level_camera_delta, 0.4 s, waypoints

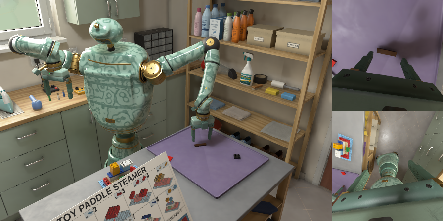R -487 498 1151, 0 100 0, -94 0 35, 110. L 177 786 1226, 0 100 0, 98 0 20, 78. Base. Camera 838, 0 45 89, 100 1 0

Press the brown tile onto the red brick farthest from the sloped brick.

R499501500500500500500 L500503500500500500500 B500500500
